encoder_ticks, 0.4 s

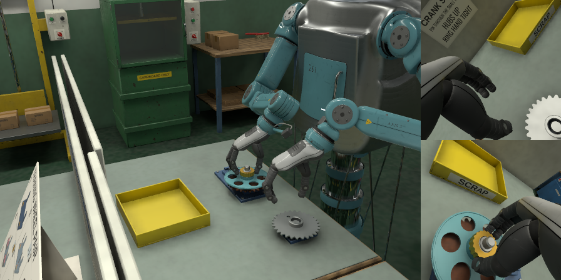R joints 38 0 -71 99 -6 -112 91, 394 22 76, 0 1 -100, 90 -43 0, 43, tips 15 18 124, 21 75 125, 4 77 125. L joints 14 57 -19 127 42 -69 27, 424 284 143, 0 0 -100, -97 26 0, 52, tips 15 -13 124, 21 -80 126, 4 -81 125. Torso joints 359. Base. Camera 880 951 624, -34 -85 -39, -92 39 -3
2483,2049,1237,3169,1978,776,3083,43,15,18,124,21,75,125,4,77,125,2203,2695,1831,3488,2527,1259,2357,52,15,-13,124,21,-80,126,4,-81,125,359,0,0,2048

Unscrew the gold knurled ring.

2486,2051,1234,3169,1982,778,3072,20,16,39,120,20,61,123,4,68,123,2204,2694,1831,3488,2527,1259,2357,53,15,-13,124,21,-81,126,4,-81,125,359,0,0,2048
